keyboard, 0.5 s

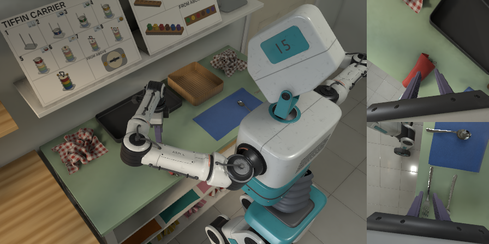R 506 1123 1253, 0 100 0, -66 0 76, 32. L -98 1048 881, 0 100 0, 3 0 100, 44. Base. Camera 1942, 0 74 67, 100 0 0

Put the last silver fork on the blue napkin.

R> f8 x3
